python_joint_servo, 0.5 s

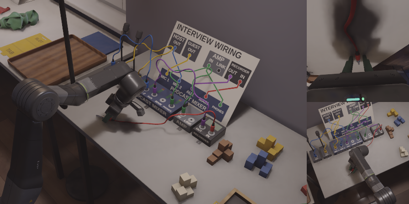R joints -5 30 66 29 95 69, 536 88 17, -22 46 -86, -90 -43 0, 28. Torso joints 129. Base. Camera -89 -744 974, 56 52 -65, 70 -71 4
arm.servo_j([-0.079, 0.519, 1.153, 0.502, 1.661, 1.206])
arm.gripper.move(0.028)
torso.move(0.129)
base.move(0.000, 0.000, 0.000)

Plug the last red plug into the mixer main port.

arm.servo_j([-0.078, 0.519, 1.153, 0.502, 1.662, 1.206])
arm.gripper.move(0.000)
